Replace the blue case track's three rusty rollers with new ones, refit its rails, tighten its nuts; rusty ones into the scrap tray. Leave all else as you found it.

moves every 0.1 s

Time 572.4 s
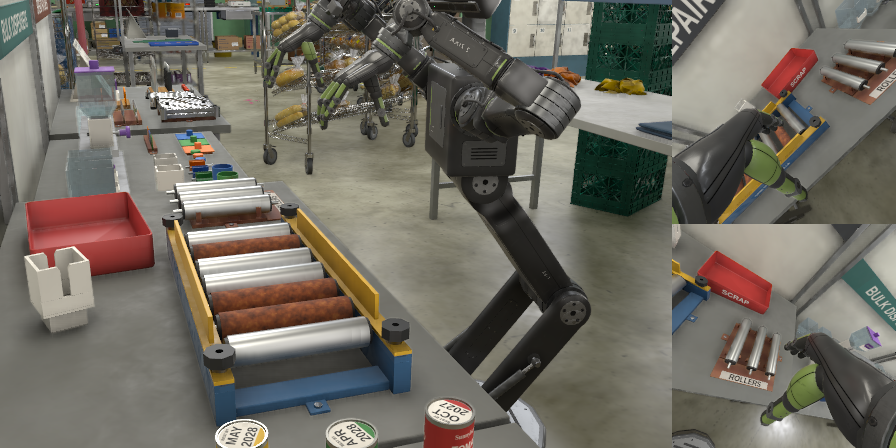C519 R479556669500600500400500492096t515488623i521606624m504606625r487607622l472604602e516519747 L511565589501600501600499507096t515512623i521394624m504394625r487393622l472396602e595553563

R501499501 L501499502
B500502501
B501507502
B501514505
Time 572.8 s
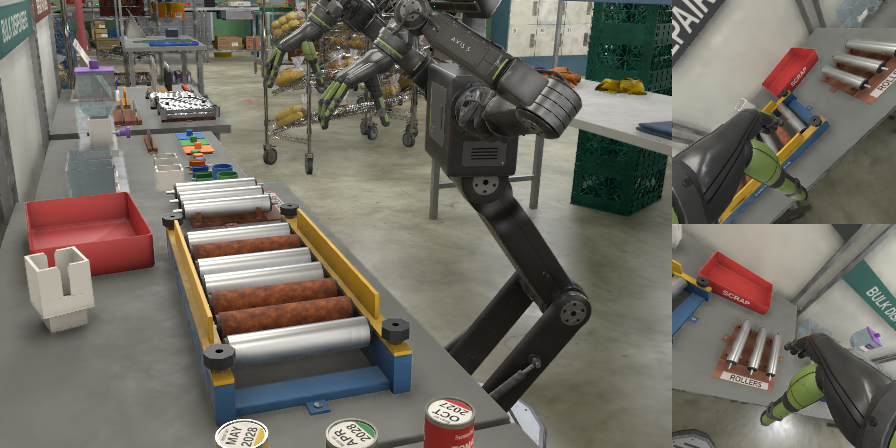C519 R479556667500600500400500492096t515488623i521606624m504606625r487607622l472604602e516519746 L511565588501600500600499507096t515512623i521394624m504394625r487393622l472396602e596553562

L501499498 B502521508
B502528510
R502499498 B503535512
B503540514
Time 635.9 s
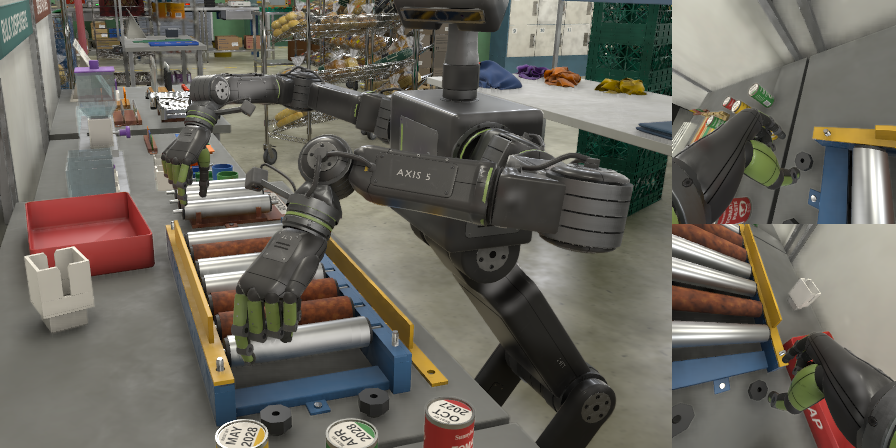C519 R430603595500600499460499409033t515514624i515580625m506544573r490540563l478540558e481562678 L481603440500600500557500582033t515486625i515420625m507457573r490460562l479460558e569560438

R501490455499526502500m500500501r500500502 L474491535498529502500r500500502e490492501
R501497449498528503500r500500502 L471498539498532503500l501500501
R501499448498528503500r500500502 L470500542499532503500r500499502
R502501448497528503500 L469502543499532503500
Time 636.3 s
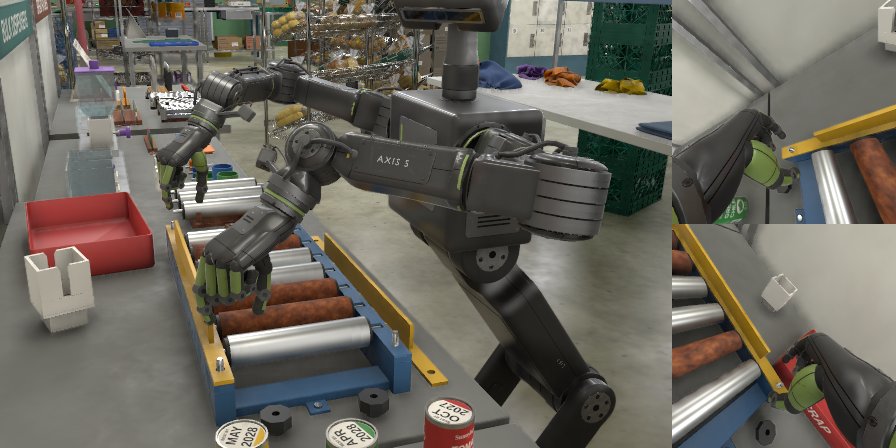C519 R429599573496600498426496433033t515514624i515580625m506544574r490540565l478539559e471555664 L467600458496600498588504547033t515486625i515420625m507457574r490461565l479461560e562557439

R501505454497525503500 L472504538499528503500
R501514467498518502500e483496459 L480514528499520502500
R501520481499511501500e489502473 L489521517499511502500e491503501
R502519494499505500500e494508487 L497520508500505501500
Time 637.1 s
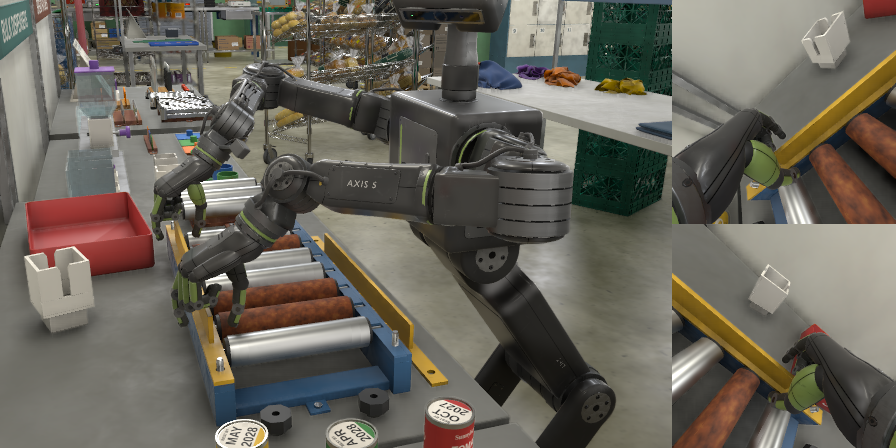C519 R429609557493600496410492457033t515514624i515580625m506544574r490540566l478539559e463555647 L458610470493600499598507517033t515486625i515420625m507457574r490460566l479461560e555558440

hold
Rt500505500i499495500 L501498501t501495500i500505500
hold
Rt500505500i500495500 Lt500495500i500505500
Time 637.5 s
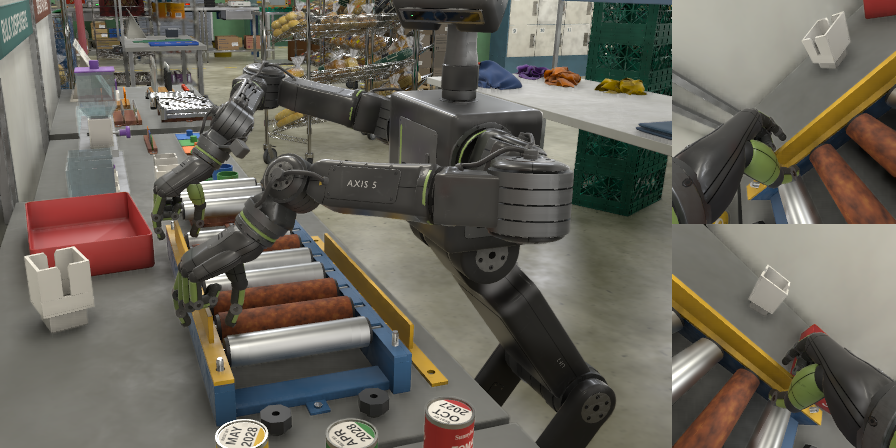C519 R429608557493600496410492456027t515517624i515576625m506544574r490540566l478539559e463555647 L458610470493600499598507517027t515482625i515425625m507457574r490460566l479461560e555558440

Rt500504500i500495500 Lt500495500i500504500
Rt500504500i500495500 Lt500496500i500504500
Rt500504500i500495500 Lt500496500i500504500
Rt500504500i500495500 Lt500495500i500504500
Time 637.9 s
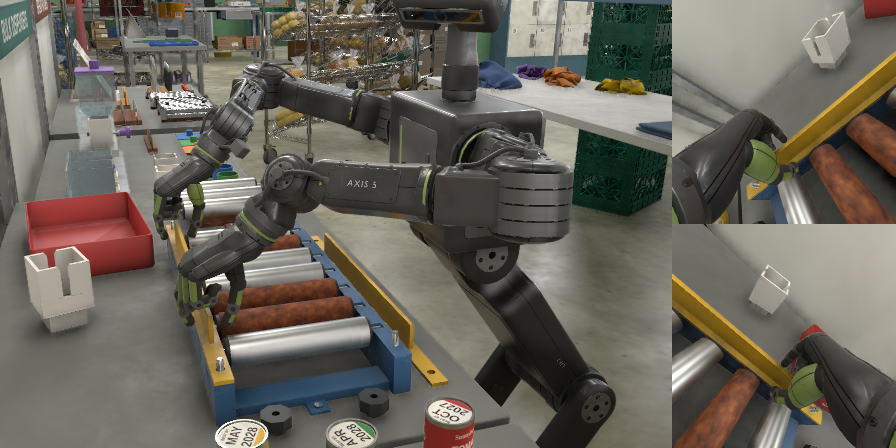C519 R429608557493600496410492456020t515522624i515570625m506544574r490540566l478539559e463555647 L458610470493600499598507517020t515478625i515429625m507457574r490460566l479461560e555558440

Rt500504500i500495500 Lt500495500i500504500
Rt500504500i500495500 Lt500495500i500504500
Rt500504500i500495500 Lt500495500i500504500
Rt500505500i500495500 Lt500495500i500504500
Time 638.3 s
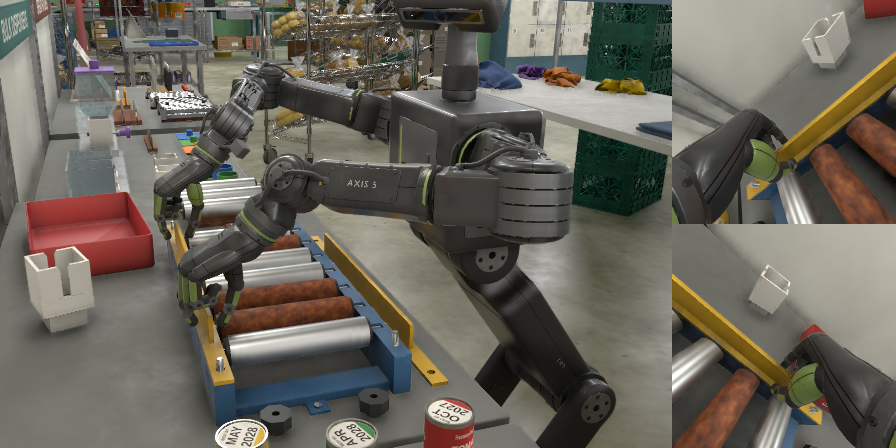C519 R429608557493600496410492456013t515526624i515564626m506544574r490540566l478539559e463555647 L458610470493600499598507517012t515472625i516434625m507457574r490460566l479461560e555558440

Rt500505500i501494500 Lt500495500i500504500
Rt500505500i501494500 Lt500495500i500504500
Rt500505500i501494500 Lt500495500i500504500
Rt500505500i501494500 Lt499495500i500505500
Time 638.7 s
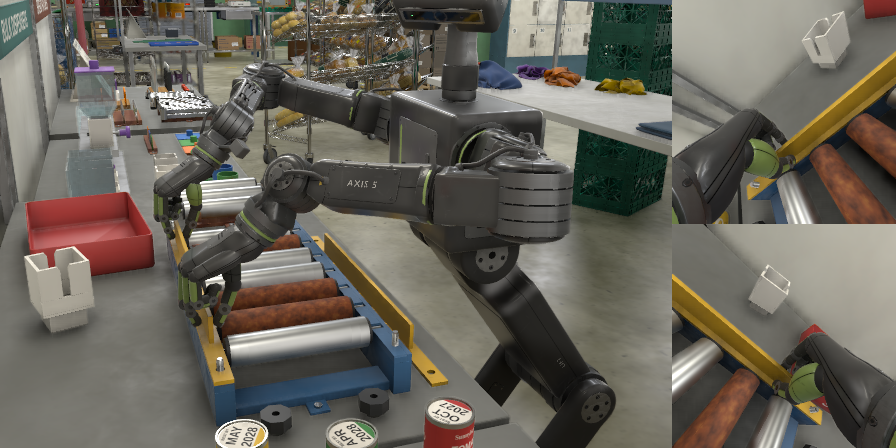C519 R429608557493600496410492456003t515532625i516558626m506544574r490540566l478539559e463555647 L458610470493600499598507517003t516466625i516438625m507457574r490460566l479461560e555558440

Rt500505500i501494500 Lt499495500i500505500
Rt500505500i501494500 Lt500494500i501505500
Rt500505500i500499500 Lt500494499i501505500
Rt501512496i502487495m500500499r500500499 Lt500499499i500505500
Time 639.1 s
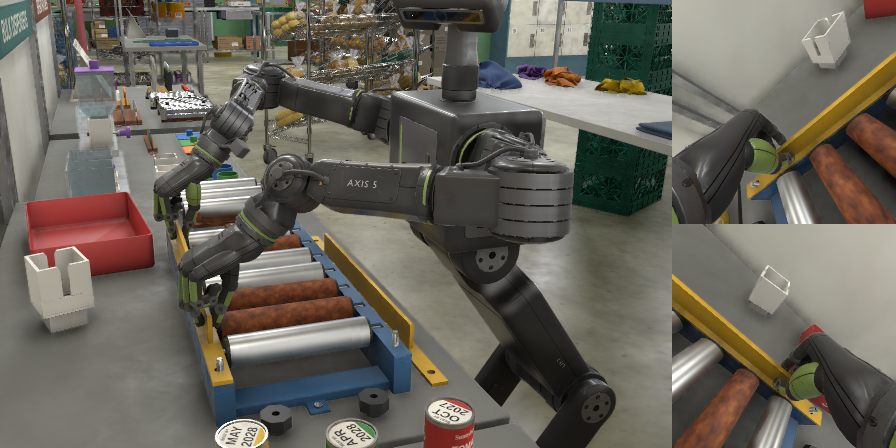C519 R429608557493600496410492456000t515536625i517555626m506544574r490540566l478539559e463555647 L458610470493600499598507517000t515462625i516442626m507457574r490460566l479461560e555558440

Rt503527487i505472485m500500497r500500497l501500498 Lt501486495i502512495r500500499l500500499
Rt505539477i508460473 Lt503471487i505527486m500500497r500500497l500500497
Rt505539477i508460473m500500497r500500497l501501497 Lt506457475i508537475
R501496501t505540477i509461474m500500497r500500497 L501496501i508537476m500500497r500500497
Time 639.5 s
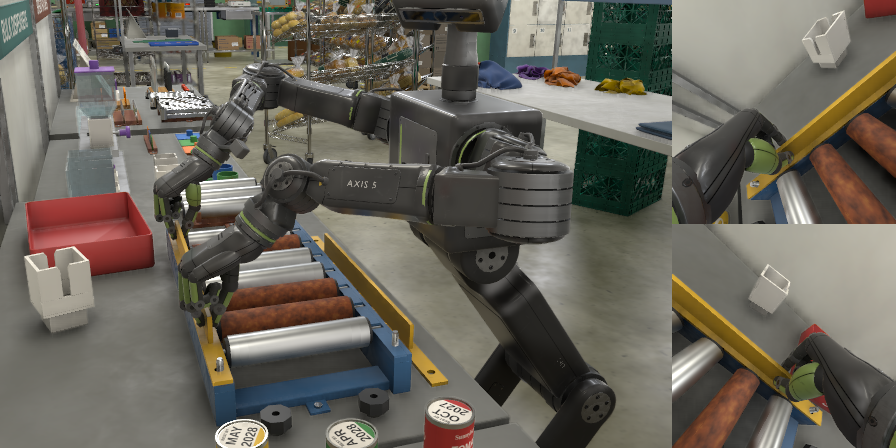C519 R429609557493600496410492457000t516538624i517553625m506544571r490540563l479540557e463555647 L458610470493600499598507517000t515460624i516445625m507456571r490460563l479461557e555558440

R501490501m500500497r500500497l501500498 L501490501m500500497r500500497l501499497
R501483501i509460473m500500497r500500497l500500498 L500483501m500500497
R501477501m500500497r500500497l500500498 L501476501i508537475m500500497r500500497
R499476493 L499476493m500500497r500500497l500500498
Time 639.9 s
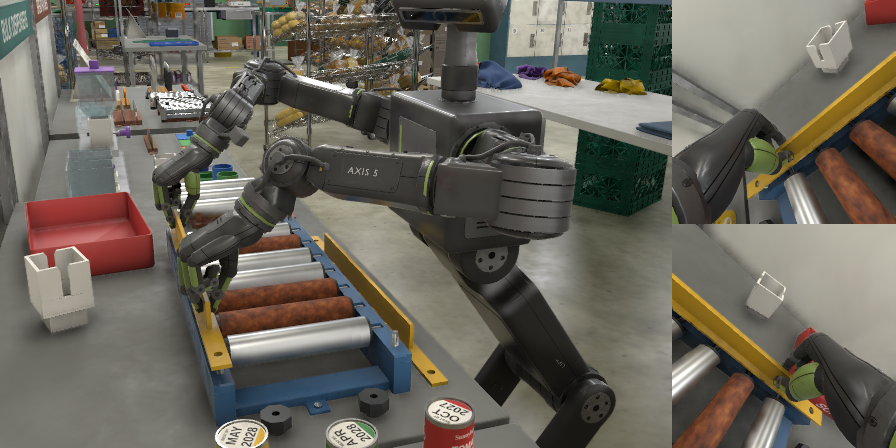C519 R429603557493600496410492457000t516538624i516553626m506544567r490540560l479540554e463553647 L458604470493600499598507517000t516459624i516444625m507456568r490460561l479460555e555557440

R495484475t505538478m500500497r500501498l500501498 L495484475
R491495459e491495457 L491494459t505460476m500500497r500499497l500500498
R489500451e492497451 L490500451
R490506455m500501498r499501498l500501498 L491506455
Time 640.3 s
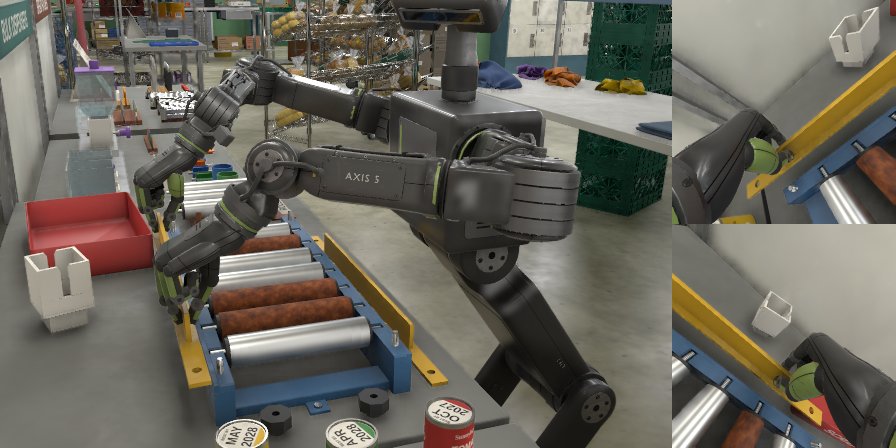C519 R425600539494600497410493456000t516538624i516553626m507544565r490541558l479541552e460551632 L453602452493600499598507517000t516459624i516444625m507456565r490459557l479460552e556557440

R494519468500500501500 L494518467i508538475m500499498r500499499l500499499
R497531482 L497530482e498509499
R499538495r500502499 L499537495e497510499
R500536501 L500535501r499499499l500499499e495508500
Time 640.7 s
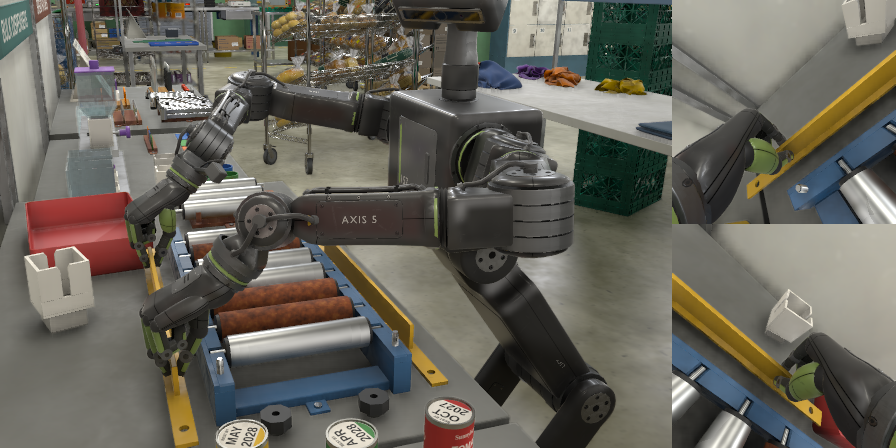C519 R423614531493600497410492457000t516538624i516553625m507545563r490542556l478542551e458557621 L452616445493600499598507517000t516459624i516444625m507455563r490458557l478459552e555561439

R501527503 L501527502
R502517502 L501516501
R501509501 L502509501
R501507501 L502506501
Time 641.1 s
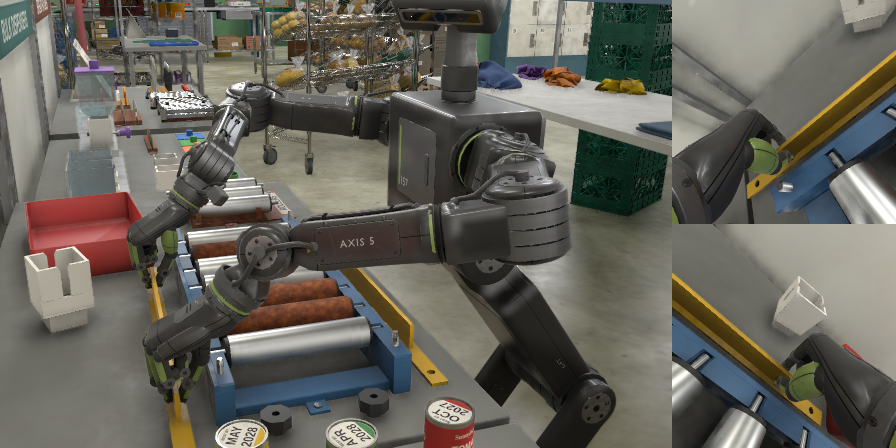C519 R423622531493600497410492457000t516538624i516553625m507545563r490543556l478542551e458562621 L452623444493600499598507517000t516459624i516444625m507455563r490458556l478458551e555564439

R501503502 L501502502
hold
hold
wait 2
Rt503534482i507465478 Lt504466482i507534480r500499500
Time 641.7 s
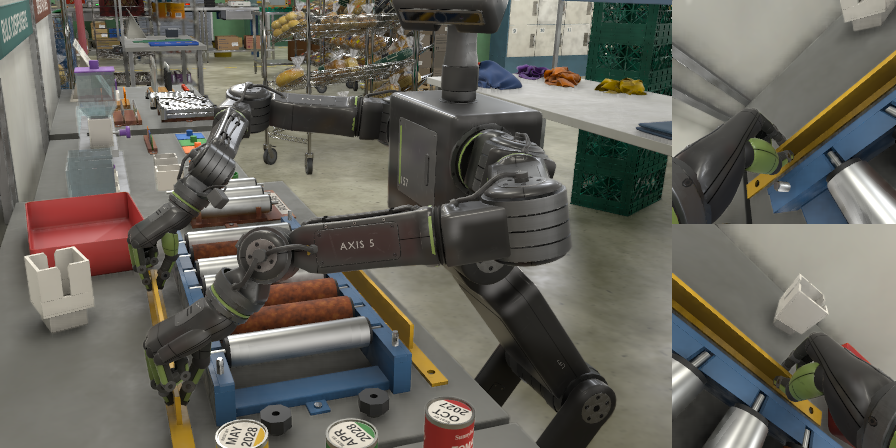C519 R423623532493600497410492457000t516538624i516553625m507545563r490543556l478542551e457563621 L452624445493600499598507517000t516459624i516444625m507455563r490458556l478458551e555564439

Rt501515494i503484493 Lt501485494i502515494
R501497501t500499500i500501500 L501497501t500501500i500499500r500501500
R501495501t500497500i499503500 L501494501t500503500i500497500r500501500
R500487501t500496500i499504500 L501487501t500504500i500496500
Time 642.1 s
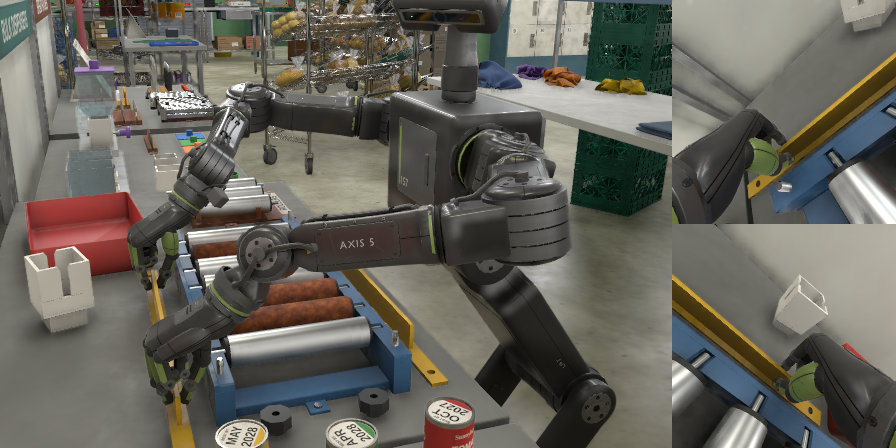C519 R423622531493600497410492457000t516535624i516555626m507545563r490543556l478542551e457563621 L452624445493600499598507517000t515462624i516442625m507455563r490458556l478458551e555564439

R501477502t500492500i499510499m500498503r500499504l500499503e501487499 L501478502t500509500i499492500m500500502r500500503l500501503
R502465502t500492500m500498504e503479502 L501466502t500510500i499493500m500501507r500501504
R503456503500499500500t499496500i499507500m500499508r500498507l501498506 L502455501t500506500i499496500m500500505r500501507l501502506
R509459507501493499500t499500500l500499504 L512455496500504499500m500500503l500501503
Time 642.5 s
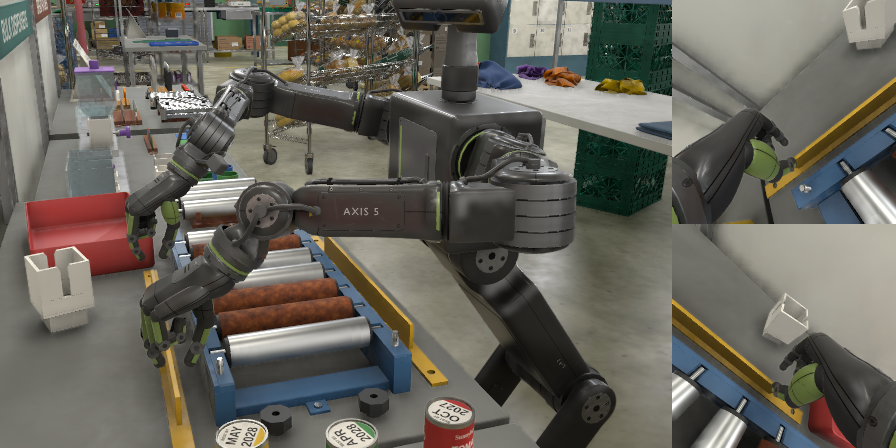C519 R424606532493600497411492455011t515528624i515565625m507543569r490541561l478540555e459555622 L452608444493600499598508516011t515471624i515435625m507456568r490459561l478460555e556560439

R517466512501486498500r500500504l500500503 L523458491500509498500i500501500m499501504r500500503l500500503
R525475517502480497500i500499500m500500502r500500502l500500502 L537465485500514497500r500500502l500500502
R529480520502477497500m500500502r500500502 L545472481500517496500m499500505r500500502
R529482520502476497500m500500502e505495529 L546476480500517496500m500500502r500500502
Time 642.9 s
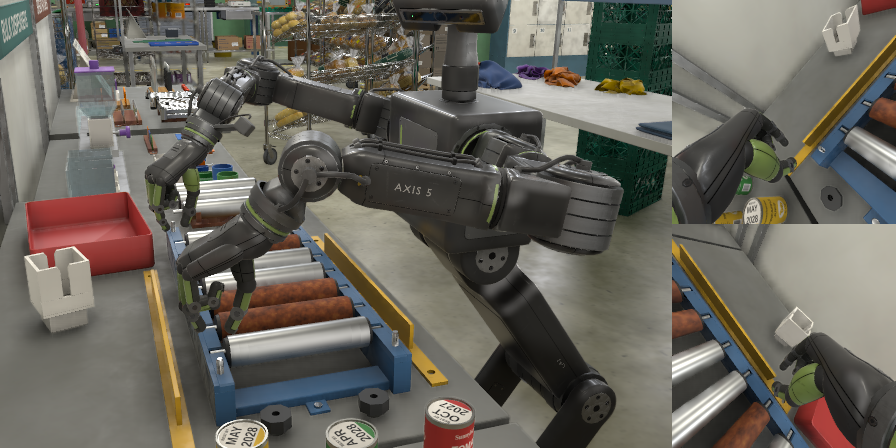C519 R435596539497600498428496431010t515529624i515565625m507543572r490541564l478540558e460551633 L468594437497600500600503495010t515471624i515435625m506457573r490459564l478460558e567560438

R527483519502477497500m500500502r500500502l501500501 L541479482500516497500m500499502r500500502l501500501
R521487515501482498500r500499501 L531484487500513497500
R514491511501488498500 L520490492500508498500
R507495506l500499501 L509495497499504498500l500501501
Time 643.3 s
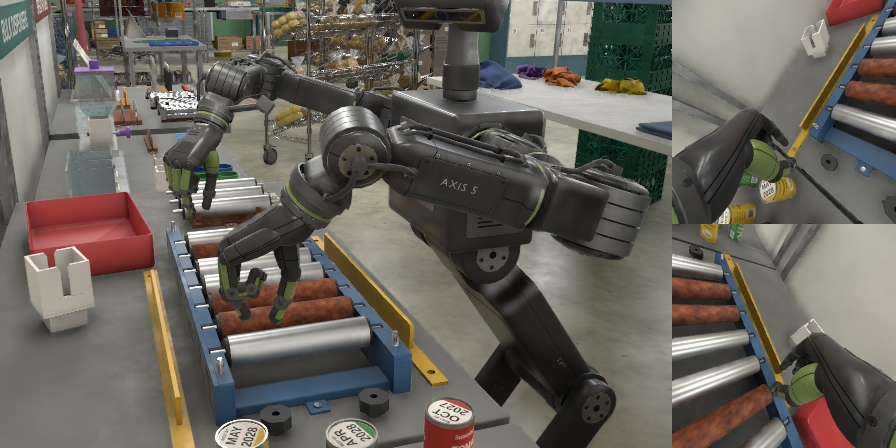C519 R443591544500600500446499416010t515529624i515564625m507543574r490540566l479540559e462550642 L480588431500600500598501479010t515471624i515436625m506456574r490459566l479460559e574562438

R503498502500498499500
L501498501500500500500
R501499501500500500500
R501499502
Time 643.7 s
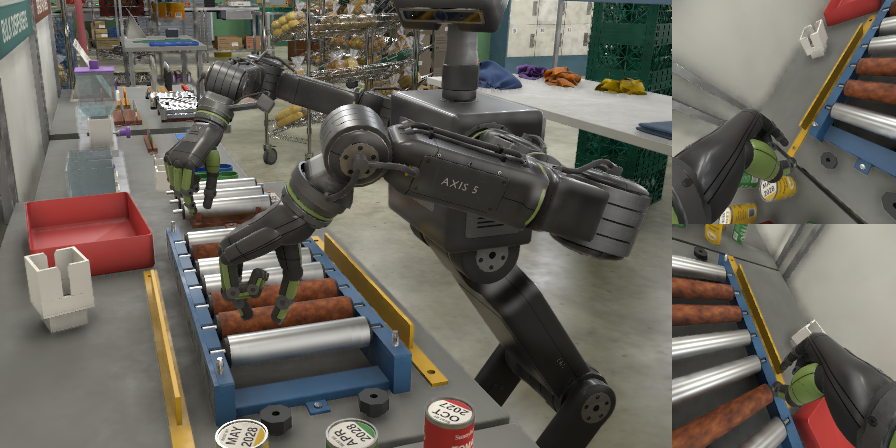C519 R443591544500600500447500415010t515529624i515564625m507543574r490540566l479539560e462550642 L480588431500600500598500479010t515471624i515436625m506456574r490459566l478461560e574562438

hold
hold
R500500503
L501499502
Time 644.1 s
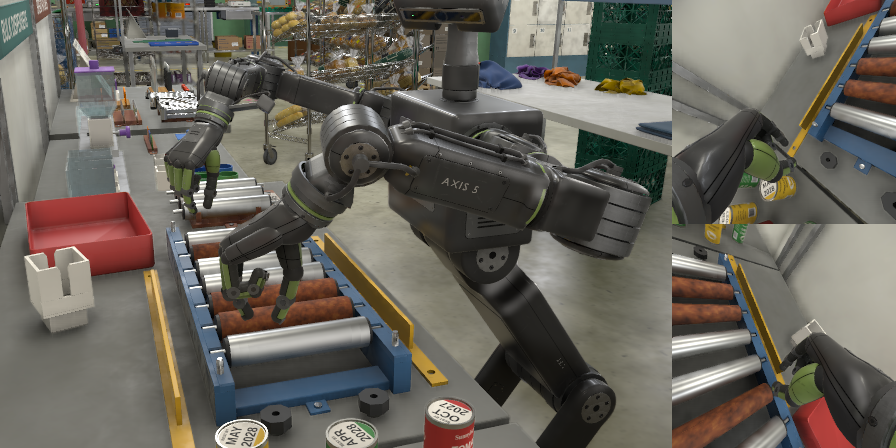C519 R443592545500600500447500415010t515529624i515564625m507543574r490540566l479539560e462550642 L480588431500600500598500479010t515471624i515436625m506456574r490459566l478461560e574562438

hold
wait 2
Rt500499500i500502500m499500501
Rt500491502i500512502m499501511
Rt500476502i502525502m498515535
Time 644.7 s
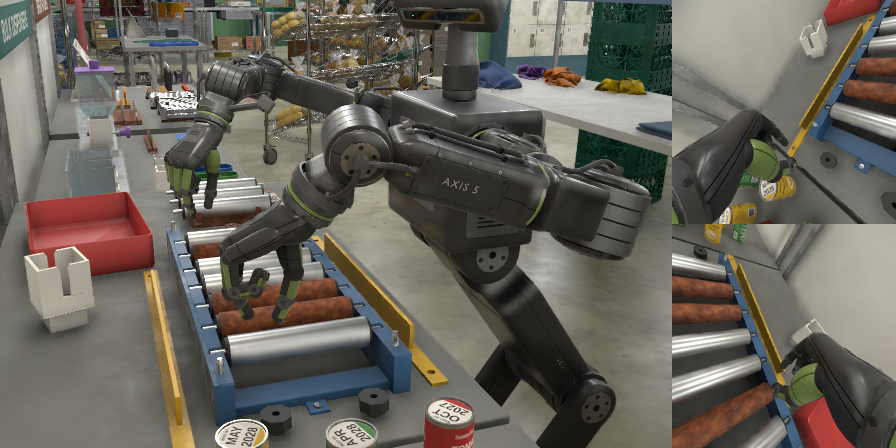C519 R443592545500600500447500415013t515527625i515568626m506543577r490540566l479539560e462551642 L480588431500600500598500479010t515471624i515436625m506456574r490459566l478461560e574562438

Rt500466500i505533500m498537547
Rt500468497i507528497m498558538
Ri507518497m502545518
Rm502527503
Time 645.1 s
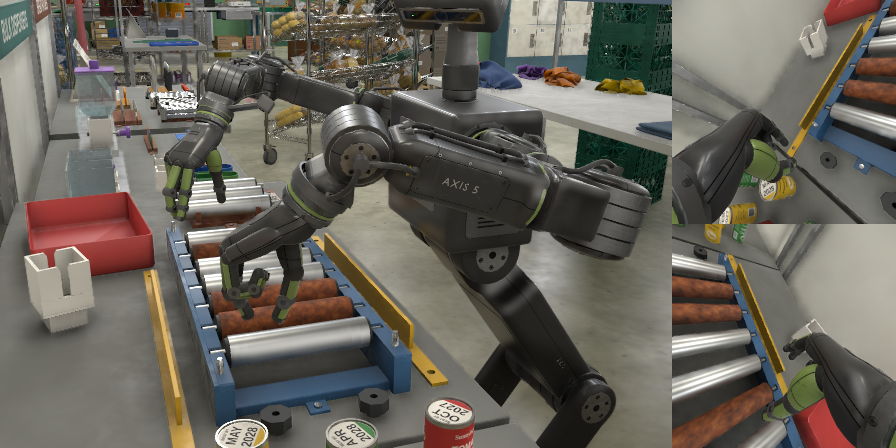C519 R443592545500600500447500415096t515490623i523603625m505598626r490540566l479539560e462551642 L480588431500600500598500479010t515471624i515436625m506456574r490459566l478461560e574562438

Rm502512499
hold
R503499502500498500500t500516501i500485501m500489500
R505500504500495500500i500484501m500488500
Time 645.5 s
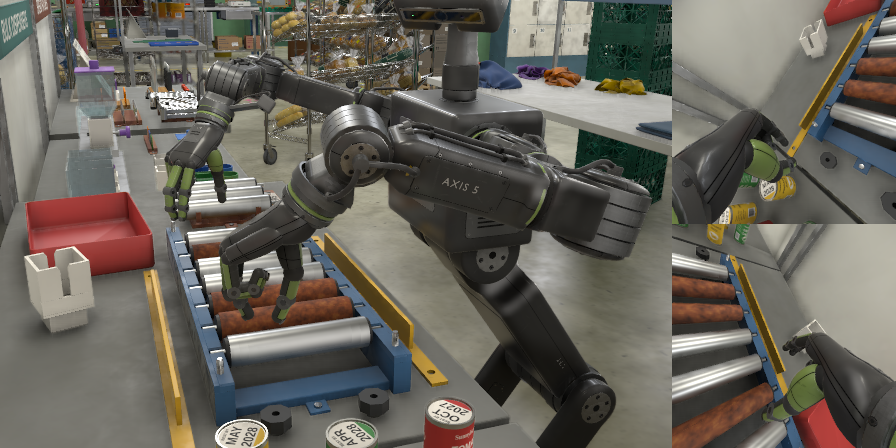C519 R444592545500600500449500414087t515496624i524597625m506599626r490540566l479539560e462551642 L480588431500600500598500479010t515471624i515436625m506456574r490459566l478461560e574562438

R507502507499491500500t500515501i500486501m500488500
R510503509498486500500t500512500i500488500m500488500
R513504511498482500500t500507500i500488500m500488500
R514504511499480500500t500506500m500488500
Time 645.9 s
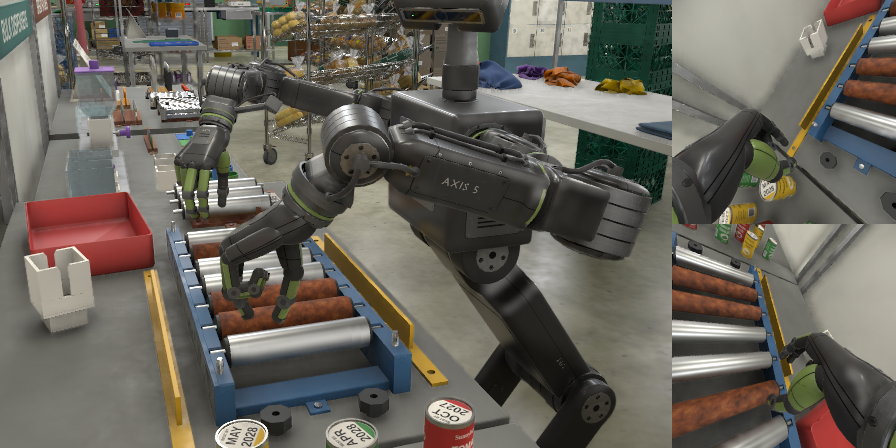C519 R448594548500600498469498405057t515510624i524581625m506583625r490540566l479539560e463555647 L480588431500600500598500479010t515471624i515436625m506456574r490459566l478461560e574562438

R514504511499480500500t500504500m500495500
R514504511498480500500m500497500e502510510
R514504511498480500500t500503500e502510509
R513504511498480499500t501506499i500496499m500495499l500500499e501511506
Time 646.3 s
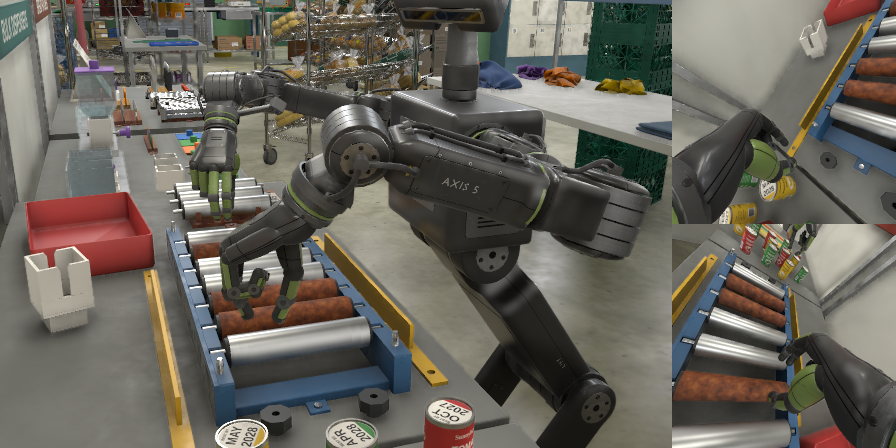C519 R454596552500600496498496400050t515514624i524578625m506579625r490540566l479539560e464559652 L480588431500600500598500479010t515471624i515436625m506456574r490459566l478461560e574562438

R511504509498480499500t500502500i500499500m500499500l501500500
R509504508498480500500i500501500
R509507508499482500500
R511511509499486500500t500499500
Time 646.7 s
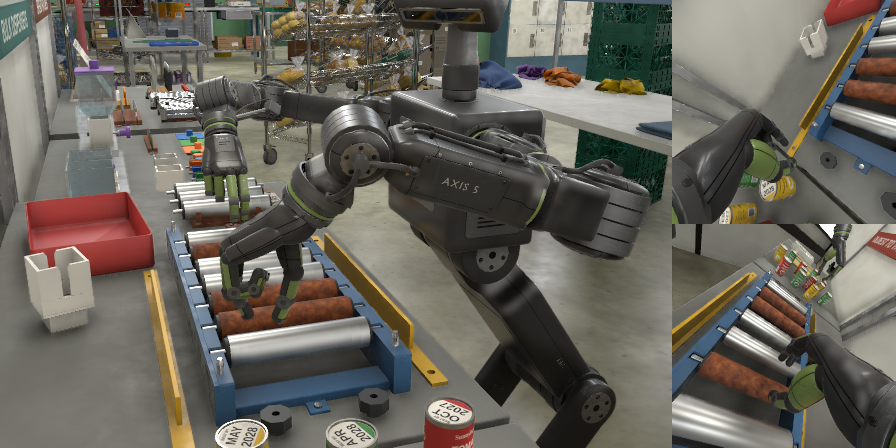C519 R458599555502600494525494403048t515516624i524578625m506578625r490540566l479539559e464565653 L480588431500600500598500479010t515471624i515436625m506456574r490459566l478461560e574562438

R510513509499491500500
R507514507
R504511504
hold
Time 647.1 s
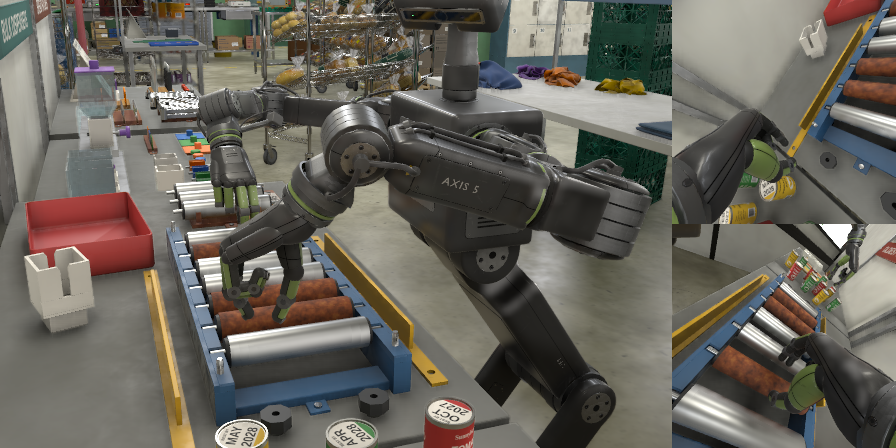C519 R460604557502600494531493405048t515515624i524579625m506578625r490540566l479539559e465568655 L480588431500600500598500479010t515471624i515436625m506456574r490459566l478461560e574562438

hold
hold
hold
R501507500
R502515500
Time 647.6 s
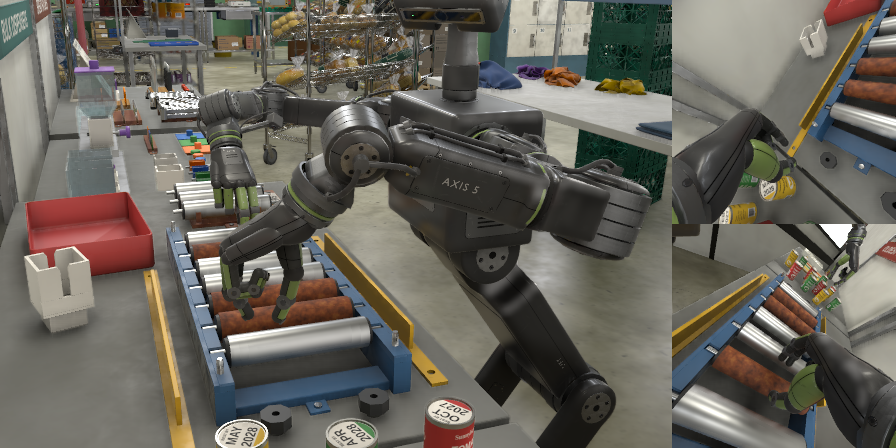C519 R460604557502600494530493405048t515515624i524579625m506578625r490540566l479539559e465569655 L480588431500600500598500479010t515471624i515436625m506456574r490459566l478461560e574562438

R502522500
R501524501e500508499
R501520502
R501514502
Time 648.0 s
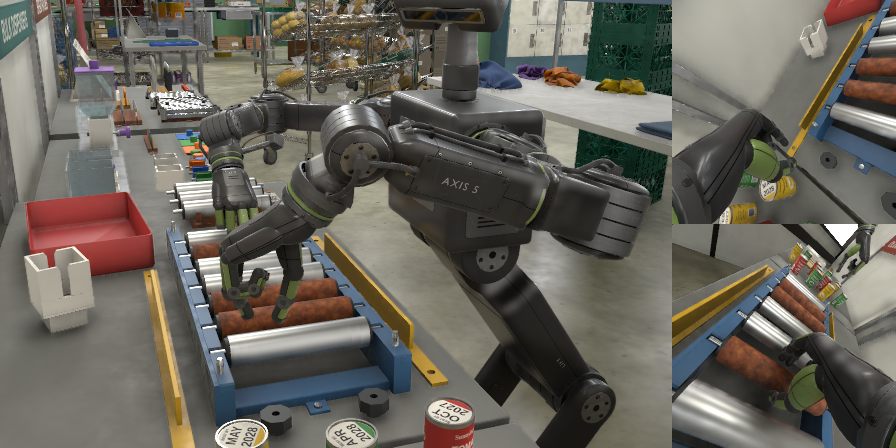C519 R460615557502600494530494405048t515515624i524579625m506578625r490540566l479539559e465573655 L480588431500600500598500479010t515471624i515436625m506456574r490459566l478461560e574562438

R501507501
R501502501
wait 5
R500499501
hold
hold
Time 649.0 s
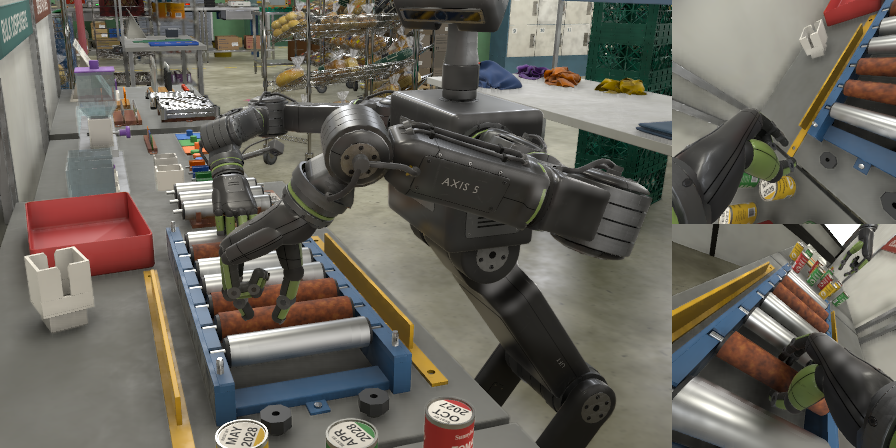C519 R460617557502600494530493405048t515515624i524579625m506578625r490540566l479539559e465574655 L480588431500600500598500479010t515471624i515436625m506456574r490459566l478461560e574562438

R501499501
hold
Rt500505500i500495500m500495500
hold
Rt500505500m500495500
Rt500499500i500496500m500495500
Ri500496500m500499500
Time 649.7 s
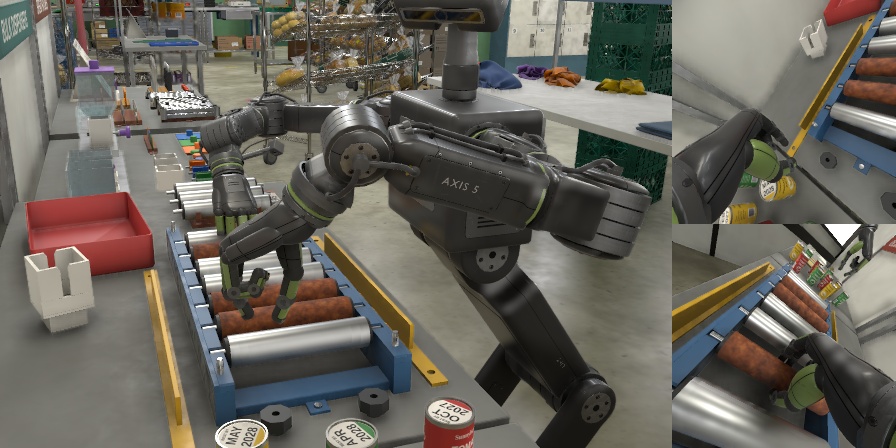C519 R460617557502600494530493405041t515517624i524573625m506573626r490540566l479539559e465574655 L480588431500600500598500479010t515471624i515436625m506456574r490459566l478461560e574562438

Rt500504499i500499500m500498499
Rt501514498i499497499m500496498r500501498l500501498
Rt502522496i499494499m500492497r500500497l500500497
R501494501t502523495i499491498m500490497
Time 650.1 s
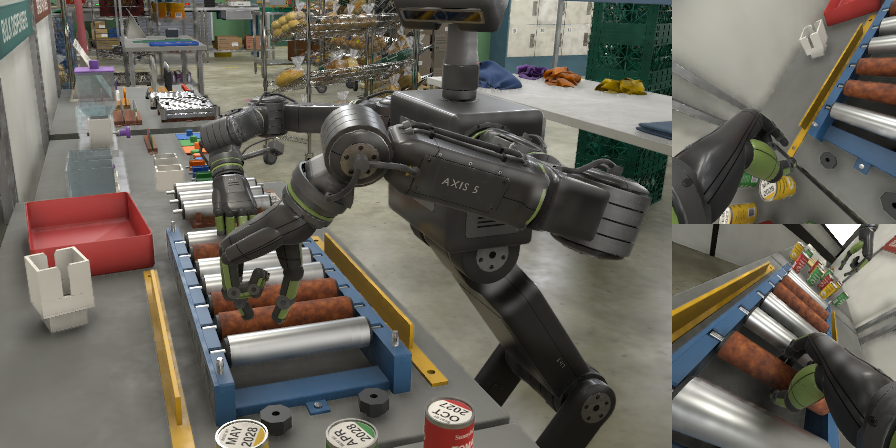C519 R460617557502600494531494405039t515519624i524573625m506573625r490540564l479539557e465574655 L480588431500600500598500479010t515471624i515436625m506456574r490459566l478461560e574562438

R501486501i499490498m500489497r500500497l501500497
R501474500m500488497r500500497
R501462501l501501498
R496457505500503500500r500500497l500500498
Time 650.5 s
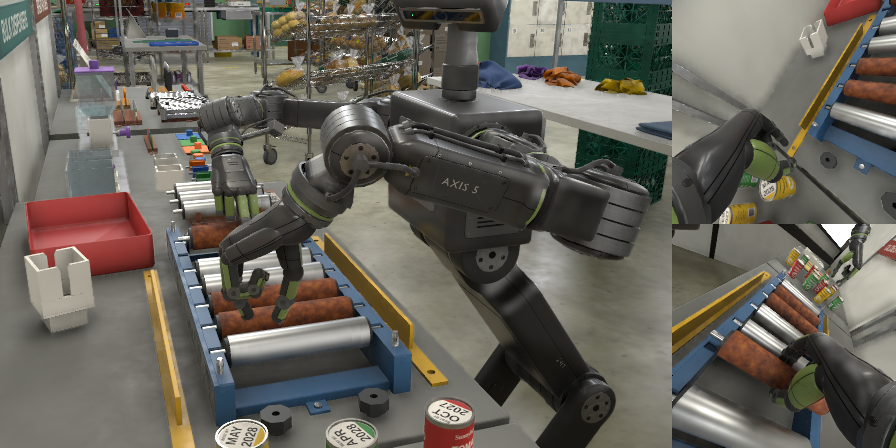C519 R460605557502600494530493405038t515520624i524573625m507572625r490540561l479540555e464570655 L480588431500600500598500479010t515471624i515436625m506456574r490459566l478461560e574562438

R489461512500507500500e504481507
R480471523499513500500r500501497l500500498e510485518
R470484533499520501500e516494529 L500498502
R463493540499525501500e520497533
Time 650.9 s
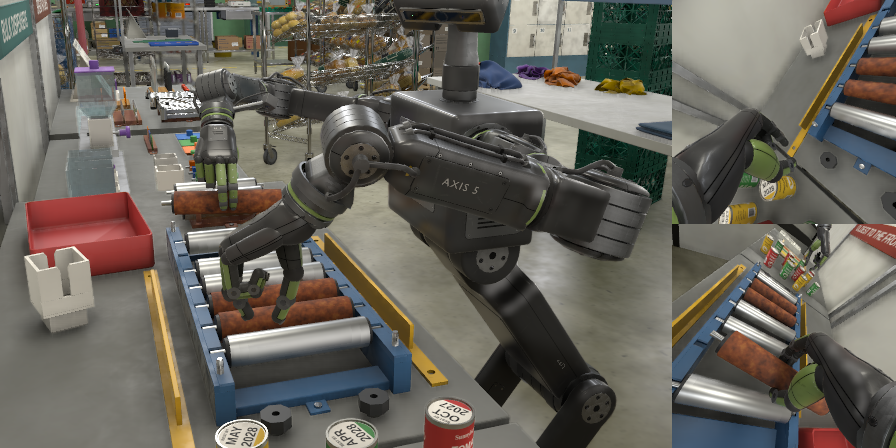C519 R450595567500600493507493401038t516520624i524573625m507572625r491541558l479540552e469565663 L480588431500600500598500479010t515471624i515436625m506456574r490459566l478461560e574562438

R461496541498526501500t501522495r499501499l500501499
R458497538498527501500
R454498534499527501500
R449499528499526501500r500501499l500501499
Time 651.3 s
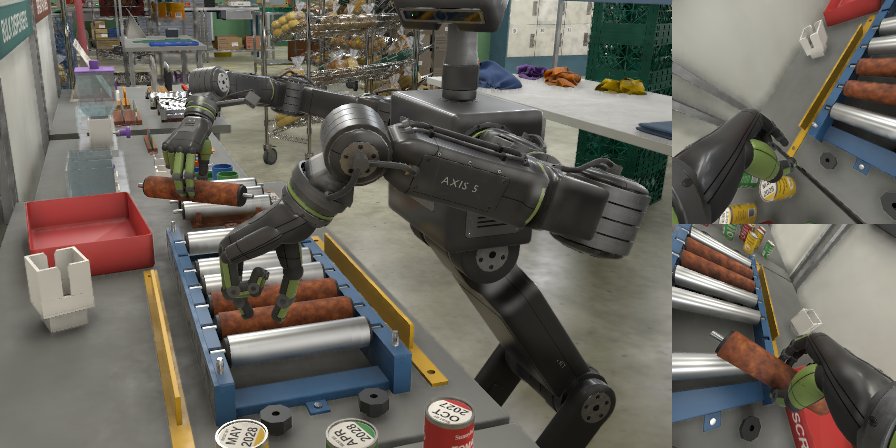C519 R431595583496599491468490406038t515520624i524573625m507572625r490541557l479541552e477565673 L480588431500600500598500479010t515471624i515436625m506456574r490459566l478461560e574562438

R445500522499525502500
R442502516499525502500e493496491
R442503510499524501500
R440502505499523502500
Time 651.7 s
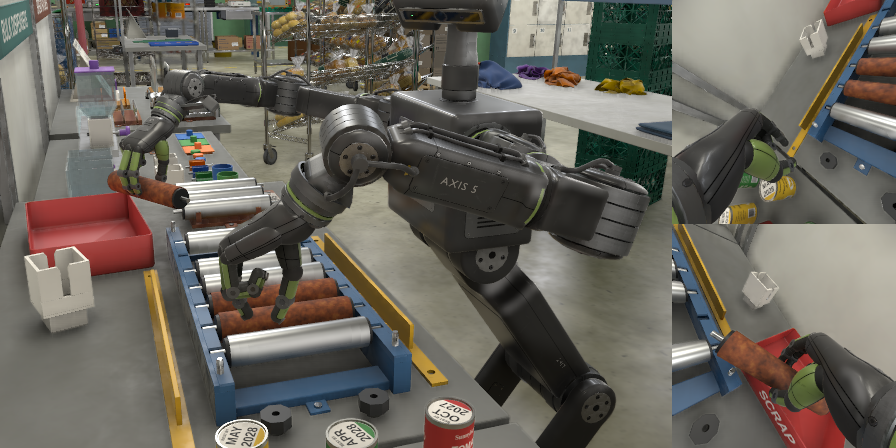C519 R405596589492599491437488424038t515520624i524573625m507572625r490542556l478541551e474564670 L480588431500600500598500479010t515471624i515436625m506456574r490459566l478461560e574562438

R440503501499522502500
R440503498499521502500
R440503497499520502500e477498457
R443505497499519502500e481497455
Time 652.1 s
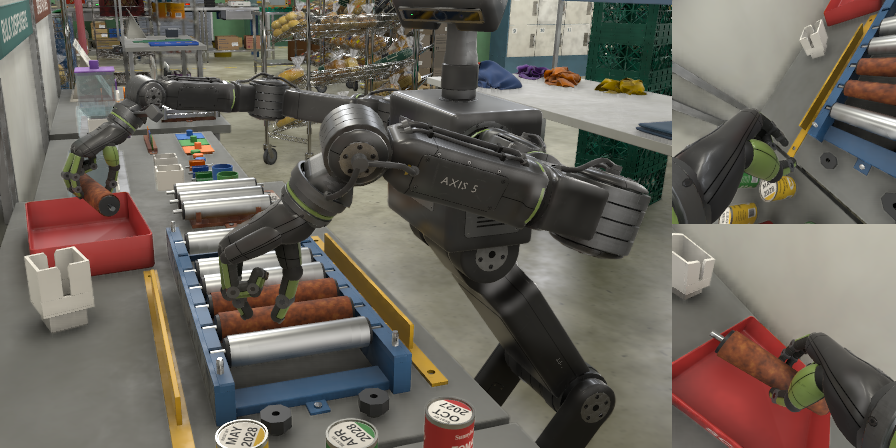C519 R382598589488599492418486444038t515520624i524573625m507572625r490542556l478541551e465564656 L480588431500600500598500479010t515471624i515436625m506456574r490459566l478461560e574561438

R450507498500518502500
R465511499500513501500
R484514498500506501500
R497513500
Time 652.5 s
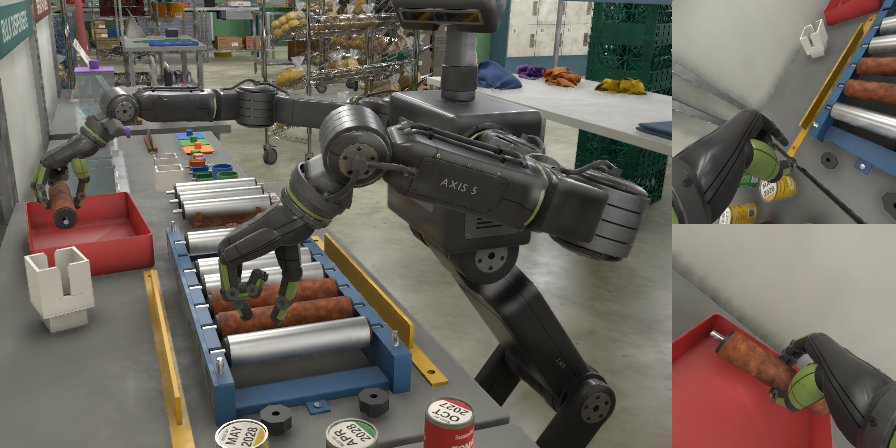C519 R366604589487599494409485461038t515520624i524573625m507572625r490542556l478541551e460565641 L480588431500600500598500479010t515471624i515436625m506456574r490459566l478461560e574562438

R501505501
R501500501
hold
hold
